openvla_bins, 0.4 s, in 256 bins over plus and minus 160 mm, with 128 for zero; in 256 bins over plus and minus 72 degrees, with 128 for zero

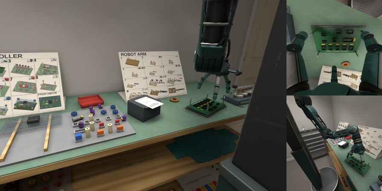R 367 -22 823, -5 92 39, -98 3 -19, 148, tips 0 -84 152, 73 42 152, -73 42 152. Base. Camera 365, 3 -93 -36

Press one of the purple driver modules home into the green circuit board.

85 128 126 128 115 123 214 128 139 128 117 121 128 139 121 128 128 128 128
